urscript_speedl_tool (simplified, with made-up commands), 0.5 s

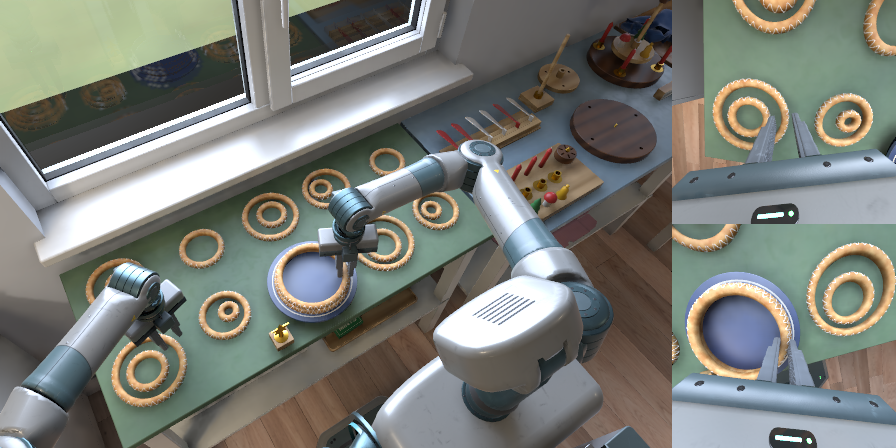R 65 1068 569, 1 100 0, 99 -1 11, 16. L -330 1075 396, 0 100 0, 61 0 79, 30. Base. Camera 1131, 3 83 55, 100 -4 0

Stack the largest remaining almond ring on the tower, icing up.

right: speedl(in_tool([0.000, 0.000, 0.001, -0.01, 0.01, 0.00]), a=5)
right: rq_move(196)
left: speedl(in_tool([0.000, 0.000, 0.000, 0.00, 0.00, 0.00]), a=5)
left: rq_move(195)
set_base([0.000, 0.000, 0.000])
